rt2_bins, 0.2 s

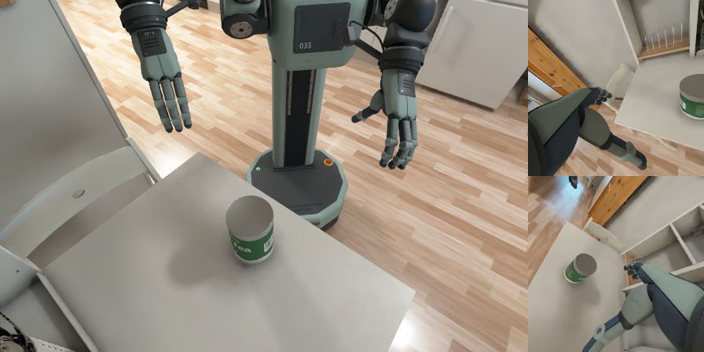R 495 -332 1081, -1 0 -100, 97 24 -1, 81, tips 13 -31 89, 18 110 90, 3 111 91, -11 111 88. L 569 -17 1030, 6 -33 -94, -100 -9 -4, 81, tips 13 18 99, 18 -100 97, 3 -104 95, -11 -107 92. Camera 912 -220 1372, -64 4 -77, 10 99 -3

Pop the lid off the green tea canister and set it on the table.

0 146 145 114 128 129 147 0 128 128 128 128 128 128 128 128 128 128 128 128 131 109 103 100 124 136 0 128 128 127 128 128 128 128 128 128 128 128 128
